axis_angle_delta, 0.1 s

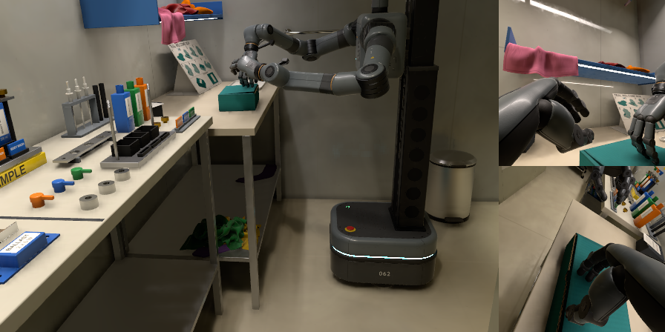R 582 -32 901, -5 -11 -99, 23 97 -11, 52, tips 17 12 123, 27 81 125, 6 81 124, -16 81 121. L 583 178 978, 41 -81 -43, -74 -1 -67, 21, tips 17 -28 124, 25 -65 125, 6 -66 125, -14 -66 121. Base. Camera 264 1885 1187, 17 -93 -33, -99 -16 -5

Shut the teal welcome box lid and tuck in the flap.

right position: -0.1 0.0 -1.1; rotation: -0.82 0.18 0.55 0.1; gripper: 5.2; thumb: 0.0 0.0 0.0; index: 0.0 -0.1 0.0; middle: 0.0 0.1 0.0; ring: 0.0 0.0 0.0
left position: 0.1 0.0 0.0; rotation: -0.81 -0.49 -0.33 0.1; thumb: -0.1 0.1 0.1; index: 0.0 0.0 0.0; middle: 0.0 0.0 0.0; ring: 0.0 0.0 0.0
base: 0.0 0.0 0.0
